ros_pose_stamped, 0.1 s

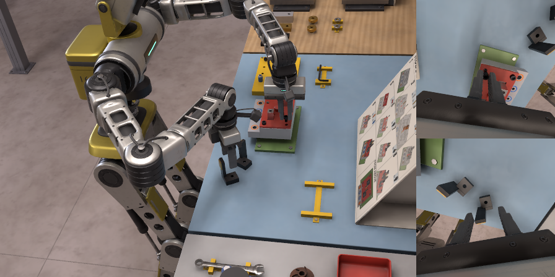R 355 -196 970, 0 0 -100, 51 -86 0, 50. L 493 -30 994, 0 1 -100, -100 -4 0, 12. Base. Camera 670 -1291 2017, -24 72 -65, 97 22 -12
right_pose: {position: {x: 0.3550, y: -0.1956, z: 0.9698}, orientation: {x: 0.965, y: 0.262, z: 0.000, w: 0.001}}
right_gripper: {position: 0.0502}
left_pose: {position: {x: 0.4929, y: -0.0302, z: 0.9939}, orientation: {x: -0.720, y: 0.694, z: 0.002, w: 0.003}}
left_gripper: {position: 0.0119}
base: {forward: 0.0000, left: 0.0000, turn_left: 0.000}

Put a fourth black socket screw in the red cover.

right_pose: {position: {x: 0.3549, y: -0.1953, z: 0.9701}, orientation: {x: 0.965, y: 0.262, z: 0.000, w: 0.001}}
left_pose: {position: {x: 0.4932, y: -0.0289, z: 0.9880}, orientation: {x: -0.721, y: 0.693, z: 0.001, w: 0.003}}
left_gripper: {position: 0.0002}
